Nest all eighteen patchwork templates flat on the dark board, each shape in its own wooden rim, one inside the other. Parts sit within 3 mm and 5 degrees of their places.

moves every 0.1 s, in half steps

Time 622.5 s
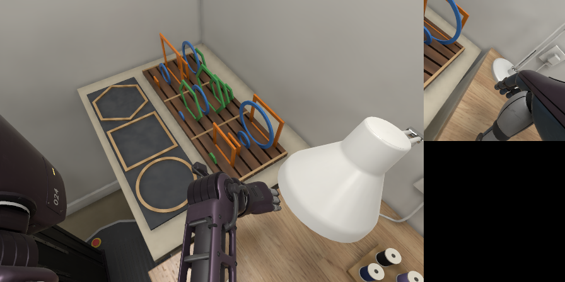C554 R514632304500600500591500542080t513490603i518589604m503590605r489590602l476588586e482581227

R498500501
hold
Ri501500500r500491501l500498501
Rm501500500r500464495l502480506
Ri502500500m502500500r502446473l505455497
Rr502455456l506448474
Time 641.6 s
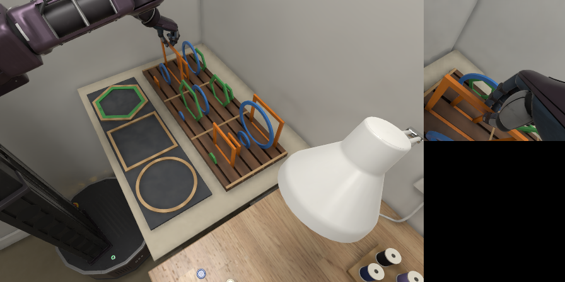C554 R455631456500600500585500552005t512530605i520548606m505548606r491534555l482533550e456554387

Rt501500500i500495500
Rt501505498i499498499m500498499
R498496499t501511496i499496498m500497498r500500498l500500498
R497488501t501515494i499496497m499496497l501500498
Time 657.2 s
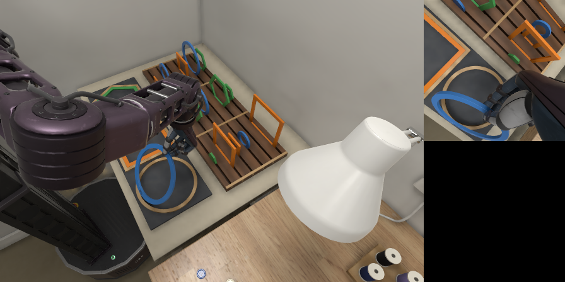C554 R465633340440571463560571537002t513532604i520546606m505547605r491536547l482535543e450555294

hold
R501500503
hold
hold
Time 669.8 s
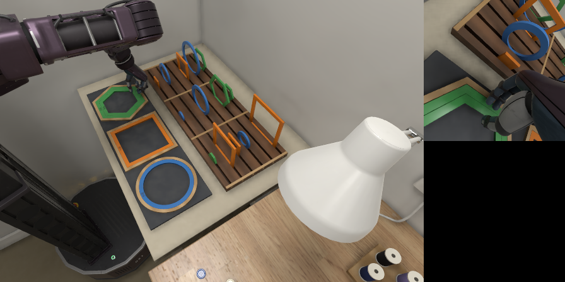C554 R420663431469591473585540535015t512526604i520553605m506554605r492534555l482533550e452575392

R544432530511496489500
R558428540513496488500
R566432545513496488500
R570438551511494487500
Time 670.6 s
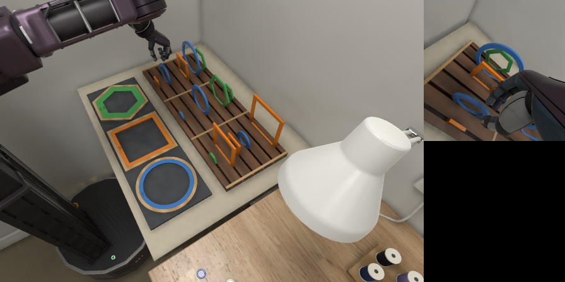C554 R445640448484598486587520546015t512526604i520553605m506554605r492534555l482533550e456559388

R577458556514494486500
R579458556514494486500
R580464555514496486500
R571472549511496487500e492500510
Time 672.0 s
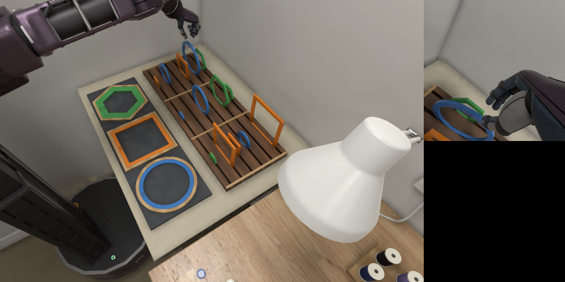C554 R472629466500600500585500552015t512526604i520553605m506554605r492534555l482533550e455559390

hold
hold
hold
R496522499
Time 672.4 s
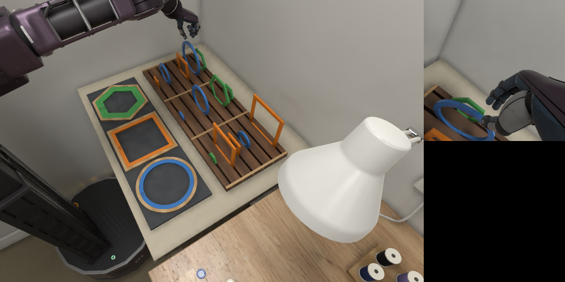C554 R472629466500600500585500552015t512526604i520553605m506554605r492534555l482533550e455559390

R496544499500498500500t500504500i500495500m500495500
R498544499
R497526501t500504500i500495500m500495500
R496510500t500504500i500495500m500495500
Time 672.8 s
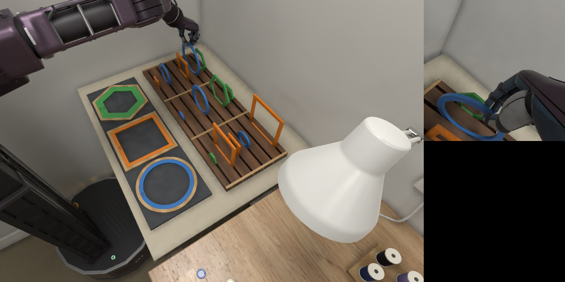C554 R472637466500600500585500553006t513529604i520548605m506549605r492534555l482533550e454564391

Rt500504500i500495500m500495500
Rt500504500i500494500m500495500
Rt500502499i500498499m500499499
R498494499t501508497i499497498m499498498r500500499l500500499
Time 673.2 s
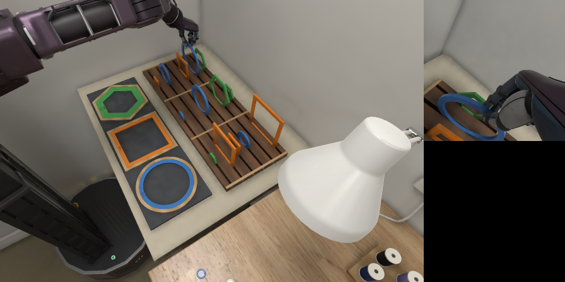C554 R471637466500600500585500553003t512529605i520545606m506546606r492534555l482533550e454564391

R498488499t502513495i498496497m499496497r500500497l500500498
R497470501l501500498
R496458500i499494498m500495498l501500498
R496466499r500500498l501501498
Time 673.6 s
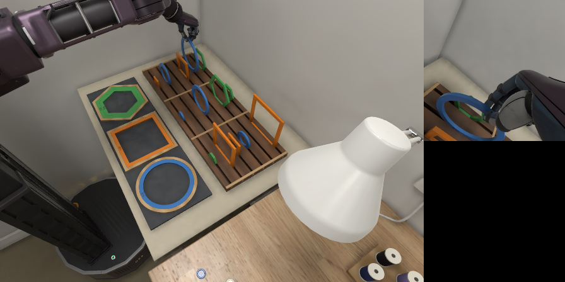C554 R471631466500600501585500553002t513532604i520546605m505546605r492534553l483533547e455562390

Rr500500498l500500498
Rm499494497r500500498l500500498
hold
R497498501r500500498l500500498
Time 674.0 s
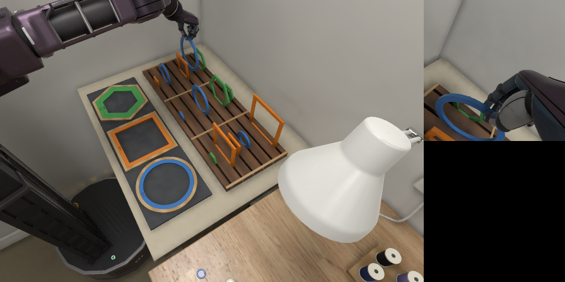C554 R472631466500600500585500553002t513532604i520546606m505546605r492534550l482533545e455561390

R496478499e499482502
R497446497e503462493
R497412490t501511496r500501498l500501499e508442479
R495392479e512434468
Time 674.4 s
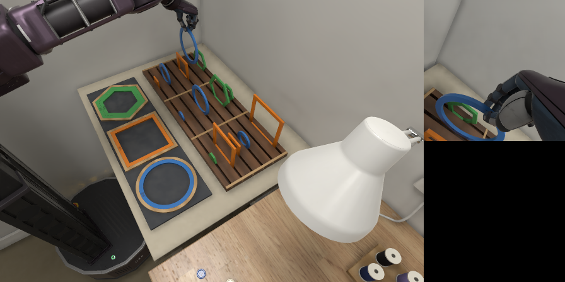C554 R472622465500600500585500553002t513532604i520546606m505546605r492534549l482533544e456554388

R495388464e516430455
R494394444497500501500e519434439
R493406424497500503500i498493497r499501499l500501499e522436423
R491428406496500505500
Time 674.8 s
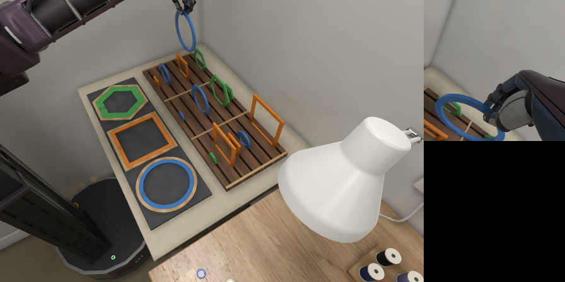C554 R471599453499600500585501553002t512531604i520546605m505546605r492535547l482535543e459541376

R493452392494500510500
R492474383490500515500
R493492379486500518500
R493506381486500520500e517504397
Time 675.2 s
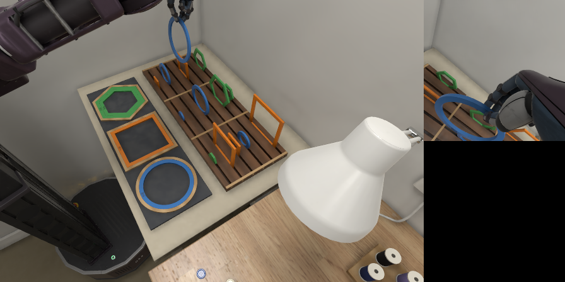C554 R470595433491599495585510552002t512531604i520546605m505546605r491535547l482535543e464536356

R492518383486500520500e511512399
R492528383486500520500e509524400
R494536384486500520500e504532401
R493540386486502520500
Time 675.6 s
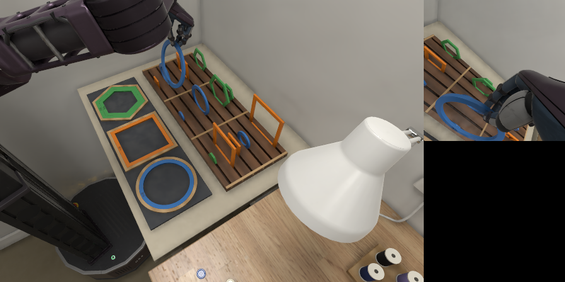C554 R468599409478597487582526551002t512531604i520546605m505546605r491535547l482535543e466540336

R493546386486502520500
R494550388486500520500
R495554391486500520500
R494554395486500520500
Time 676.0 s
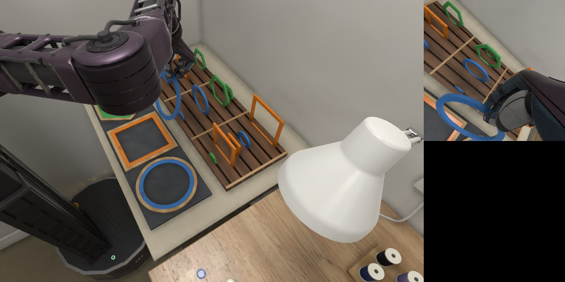C554 R467610384464590478577543547002t512531604i520546605m505546605r491535547l482535543e464550317

R493558396486500520500
R493560396488500521500
R493562396488500521500
R492564398486500518500
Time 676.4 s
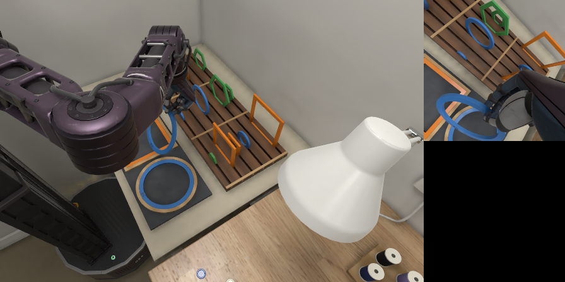C554 R466621365452583472571555544002t512531604i520546605m505546605r491535547l482535543e457561301

R494566401486500518500
R495568403486500518500e464526454
R497564413487500516500e473512466
R498552433490500513500e483504478
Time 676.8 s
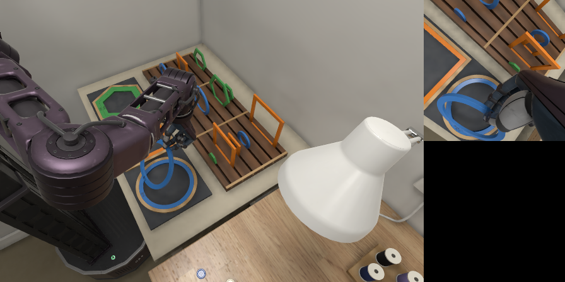C554 R464635344442573464562568538002t512531604i520545605m505546605r491535547l482535543e449566292

R498536456495500509500e492500488
hold
R499504497
R499498502498500499500
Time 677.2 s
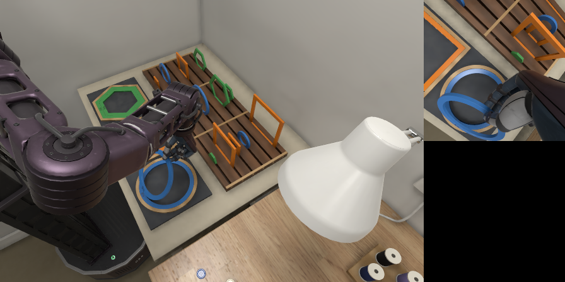C554 R464638340440571463560571537002t512531604i520545605m505546605r491535547l482535543e448566291

hold
hold
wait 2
R499500504
R500500504
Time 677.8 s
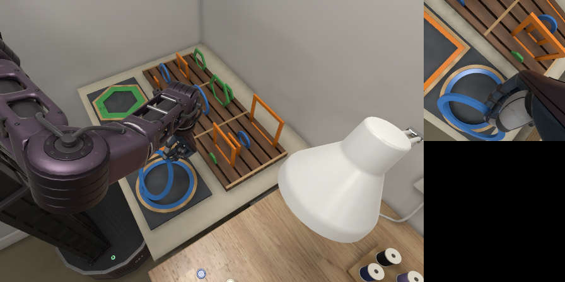C554 R464638340440571463560571536002t512531604i520545605m505546605r491535547l482535543e448566291

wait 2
R499498502
hold
R499502502
R505518504t500511497m500495498r500501500
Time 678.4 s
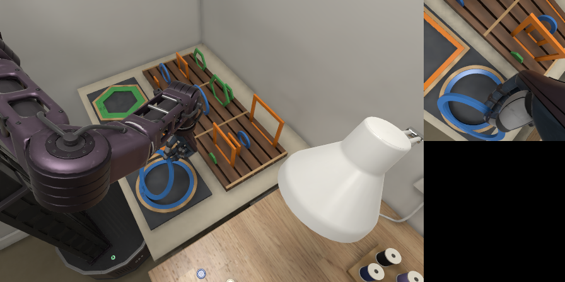C554 R464639340440571463560571536002t512531604i520545605m505546605r491535547l482535543e449566291

R509534505500502500500
R506534507
R504528506
R512534509
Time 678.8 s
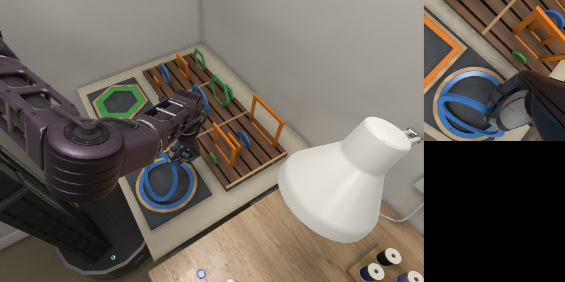C554 R466645341439570463561571536002t511531605i520545605m505546605r491536547l482535543e451566295

R522544515
R525552518
R521552517e526512542
R515550512t502511496m500493497e519516533
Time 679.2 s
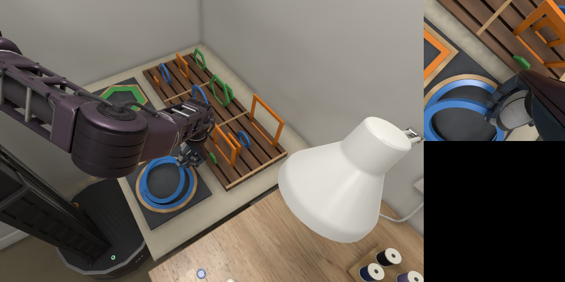C554 R471656344439570463560571536002t511532604i520546605m505547606r491536547l482535543e457567303

R510546508t502508497i499495498m500495497e516518530
R506538507t501502499i499498499m500498499
R503530503t500498501i500500499m499500500
R499518502505500493500t500496500i500502499m499502499
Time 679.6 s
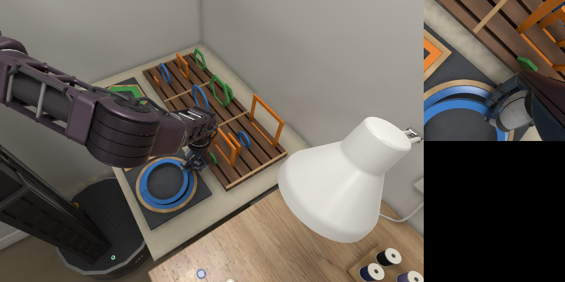C554 R472663345439570463561571536005t511530604i520548605m505549607r491536547l482535543e460570308

R496510500507500488500t500494500i500503499m500504499
R496504499513500477500t501494500i500505500m500506499r500498502l500499503
R498504499518500470500t501494500i499505500m500504499r500497503
R499502502520500465500t501498501i500503501m500501500r500498505l501498505
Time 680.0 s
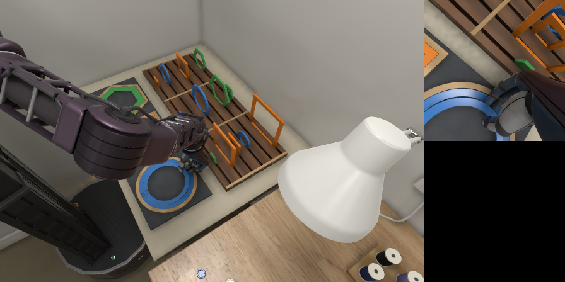C554 R473665345451582471571557542017t512524604i520553605m505554605r492534549l482534545e458570304

R499500504519500467500t501501500l500500503
R497498503515500478500l500500503
R496498500509500488500i500499500r500500502l500500501
R491500496l500500501
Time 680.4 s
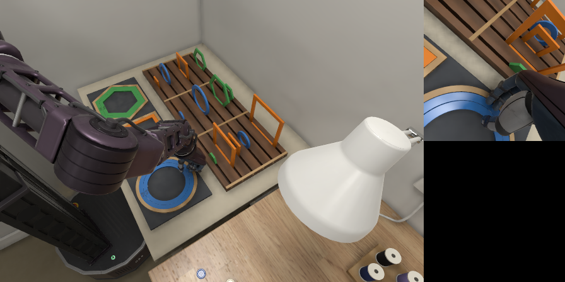C554 R473665345463590478578543546015t512525604i520553606m505553606r492534553l482534548e454569298

R490502494r500500502l500500501
Rr500500502
R496500500
Rl501499501
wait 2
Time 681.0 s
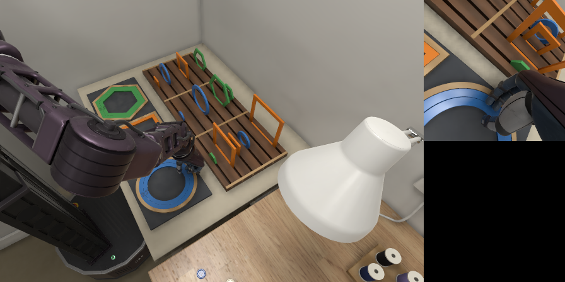C554 R472665344464590478578543546015t513526604i520553606m505553606r492534555l482533550e453569297

R508474507501500496500
R518446514505500493500
R533424521506500490500
R542416529507500488500
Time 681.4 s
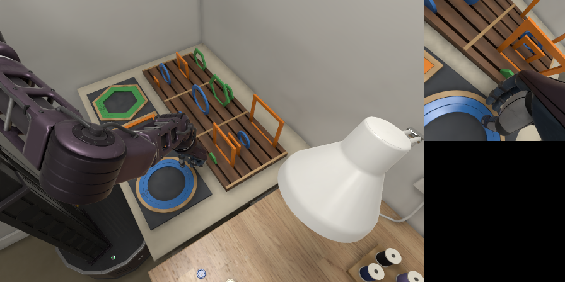C554 R475657347467592481579538547015t513526604i520553606m505553606r492534555l482533550e451567294

R555414536507500488500
R562420539507498488500
R571428545508498486500
R575436549510500487500
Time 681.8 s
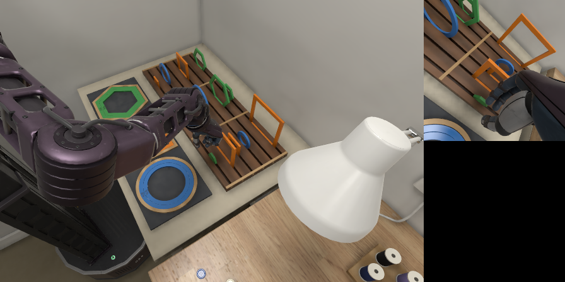C554 R486642353475595485582530549015t513526604i520553606m505553606r492534555l482533550e451565294

R579444550510500487500
R583452552508500486500
R585462552508500486500
R586470555508500486500
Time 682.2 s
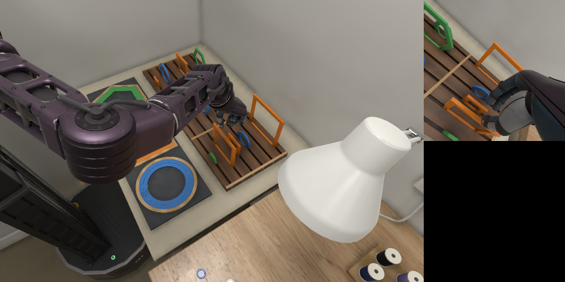C554 R505631364484598491584518551015t513526604i520553606m505553606r492534555l482533550e457565302

R590476556508500486500e537494564
R590484556508500486500e537496570
R592490557508500484500e535496576
R589498554508500484500
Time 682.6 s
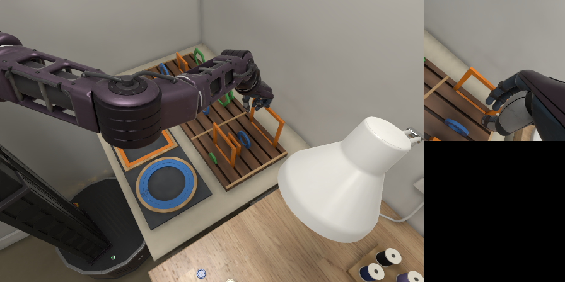C554 R524628375493600496585508552015t513526604i520553606m505553606r492534555l482533550e464564315

R571504543507500488500
R548510531504500491500
R524508516503500493500
hold
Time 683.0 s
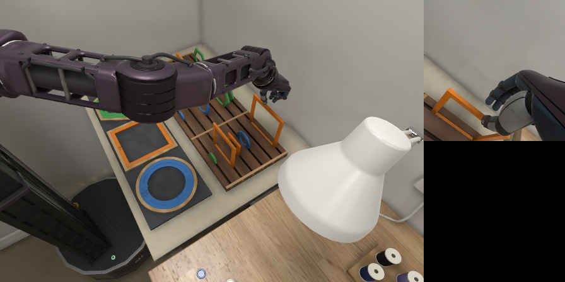C554 R535629382499600500585501552015t513526604i520553606m505553606r492534555l482533550e467566326

R498500499501500498500
hold
hold
R498524499
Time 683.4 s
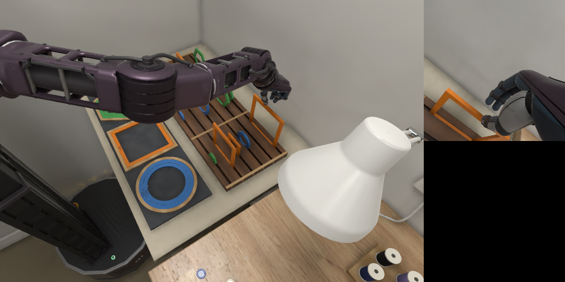C554 R535629382500600500585500552015t513526604i520553606m505553606r492534555l482533550e467566326

R499548497t500504501i500494500m500494500
R498546499t500504501
R497526501t500505500i500493500m500494500
R497508501t500507499i500493499m500494499
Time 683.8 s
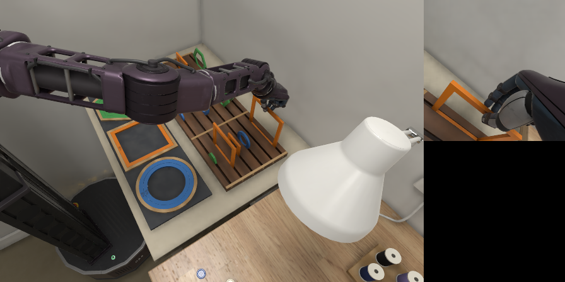C554 R536637382500600500585500552006t513529605i520548606m505548606r492534555l482533550e468570329

Rt500507499i500494499m500494499
Rt500504499i499498499m500498499
Rt501509497i498496498m500498498r500500499l500500499
R497494501t501514495i498495498m500496497r500500497l500500498
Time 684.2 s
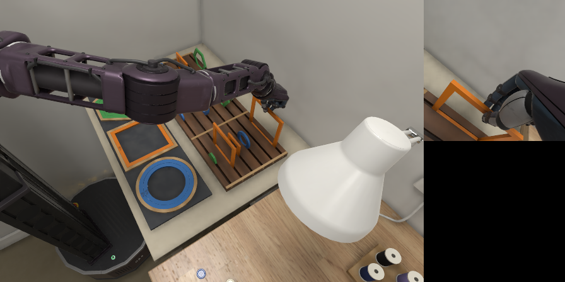C554 R536637382500600500585500552003t513530605i520546606m505546606r492534555l482533550e468570329

R497486501i498494498m500495497l501500498
R496470500i498493497m499493497l501500498
R496458499r500500498l501500498
R496466500r500500498
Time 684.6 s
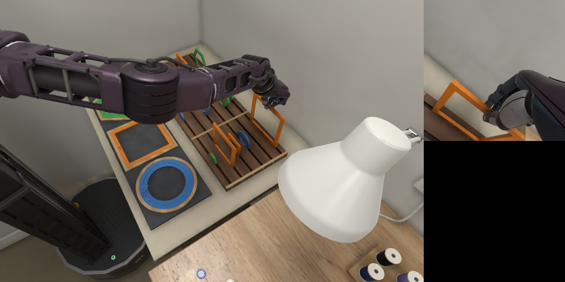C554 R536634382500600500585500552002t512531605i519546606m505546605r492533552l483533547e468568327

R496484500m500494497r500500498l500500498
hold
Rt502513495r500500498l500500498
hold
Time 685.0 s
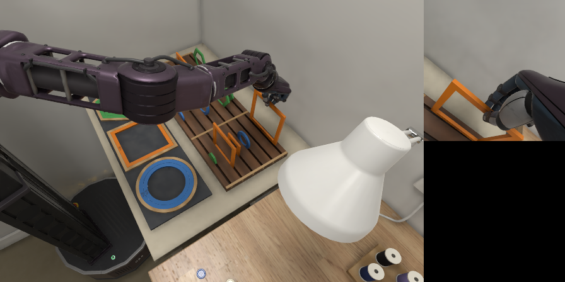C554 R536631382500600500585500552002t512531605i519546605m505546605r492533550l482533545e468567327

hold
hold
R496498499i499493498r500501499l500501499
hold
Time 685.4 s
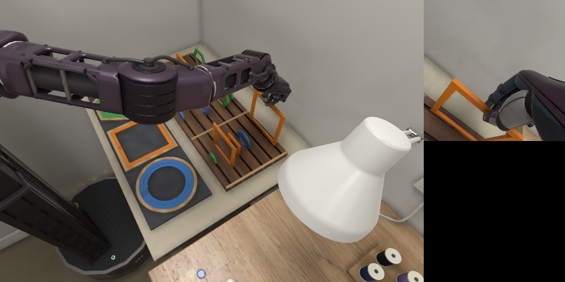C554 R536631382500600500585500552002t513531604i519546605m505546605r492533549l482533544e467567327

hold
R496496500
Rr500501499l500501499
hold
